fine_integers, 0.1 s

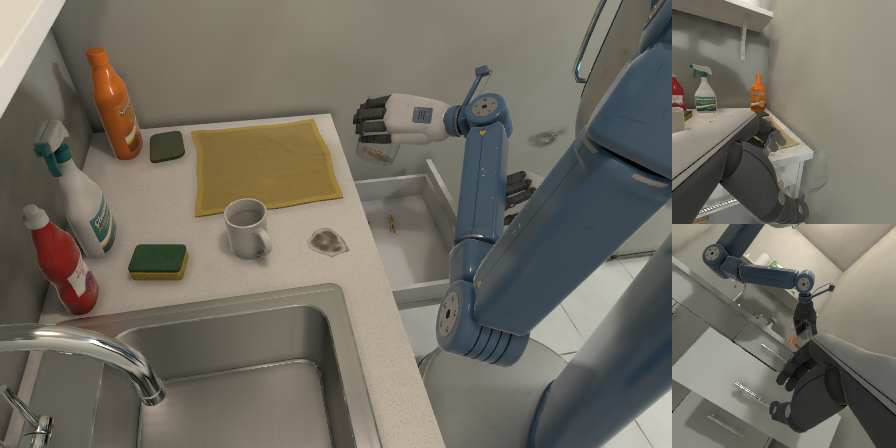R 252 -260 88, 57 56 -60, 43 42 80, 30, tips 21 41 177, 30 92 178, 6 92 178, -18 93 173, -39 95 156. L 561 -109 362, 60 -42 -68, -75 -60 -28, 107, tips 22 -4 177, 30 -132 178, 6 -131 178, -18 -128 172, -39 -127 155. Camera 138 781 989, 37 -59 -71, -83 -56 3
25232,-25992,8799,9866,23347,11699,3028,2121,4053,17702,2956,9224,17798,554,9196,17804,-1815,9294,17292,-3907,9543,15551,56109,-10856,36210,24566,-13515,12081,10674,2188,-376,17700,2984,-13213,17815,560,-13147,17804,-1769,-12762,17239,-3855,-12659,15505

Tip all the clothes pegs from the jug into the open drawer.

25223,-25991,8807,9858,23352,11678,3037,2121,3996,17658,3027,9235,17817,551,9188,17807,-1817,9286,17296,-3902,9503,15548,55710,-12165,30515,24683,-14724,11558,9188,2266,-2589,17773,2982,-11954,17918,576,-12378,17792,-1757,-12475,17241,-3915,-12908,15413
